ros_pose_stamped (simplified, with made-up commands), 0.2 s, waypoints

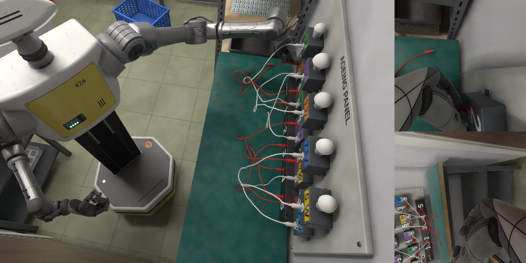R 265 -157 868, 14 94 31, 70 13 -70, 10, tips 17 32 122, 18 70 123, 7 47 80, -11 43 71. L 432 841 1001, 87 -11 -48, 40 -42 81, 2, tips 17 -37 122, 19 -61 123, 7 -49 68, -11 -47 60. Base. Camera 693 -6 1868, -34 29 -90, 69 72 -2
right_pose: {position: {x: 0.2649, y: -0.1569, z: 0.8679}, orientation: {x: -0.560, y: -0.172, z: -0.349, w: 0.731}}
right_gripper: {position: 0.0104}
right_thumb: {thumb_x: 0.0166, thumb_y: 0.0318, thumb_z: 0.1222}
right_index: {index_x: 0.0180, index_y: 0.0699, index_z: 0.1232}
right_middle: {middle_x: 0.0068, middle_y: 0.0469, middle_z: 0.0799}
right_ring: {ring_x: -0.0106, ring_y: 0.0434, ring_z: 0.0712}
left_pose: {position: {x: 0.4321, y: 0.8406, z: 1.0009}, orientation: {x: 0.740, y: 0.439, z: 0.403, w: 0.311}}
left_gripper: {position: 0.0020}
left_thumb: {thumb_x: 0.0174, thumb_y: -0.0368, thumb_z: 0.1219}
left_index: {index_x: 0.0192, index_y: -0.0612, index_z: 0.1228}
left_middle: {middle_x: 0.0071, middle_y: -0.0488, middle_z: 0.0677}
left_ring: {ring_x: -0.0110, ring_y: -0.0468, ring_z: 0.0602}
base: {forward: 0.0000, left: 0.0000, turn_left: 0.000}

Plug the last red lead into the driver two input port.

right_pose: {position: {x: 0.2644, y: -0.1581, z: 0.8679}, orientation: {x: -0.564, y: -0.167, z: -0.350, w: 0.729}}
right_thumb: {thumb_x: 0.0168, thumb_y: 0.0320, thumb_z: 0.1222}
right_index: {index_x: 0.0179, index_y: 0.0696, index_z: 0.1231}
right_middle: {middle_x: 0.0072, middle_y: 0.0472, middle_z: 0.0798}
right_ring: {ring_x: -0.0106, ring_y: 0.0439, ring_z: 0.0712}
left_pose: {position: {x: 0.4240, y: 0.8364, z: 1.0032}, orientation: {x: 0.739, y: 0.435, z: 0.408, w: 0.313}}
left_gripper: {position: 0.0043}
left_thumb: {thumb_x: 0.0164, thumb_y: -0.0348, thumb_z: 0.1219}
left_index: {index_x: 0.0182, index_y: -0.0652, index_z: 0.1228}
left_middle: {middle_x: 0.0071, middle_y: -0.0482, middle_z: 0.0681}
left_ring: {ring_x: -0.0110, ring_y: -0.0471, ring_z: 0.0608}
base: {forward: -0.0005, left: -0.0007, turn_left: 0.000}
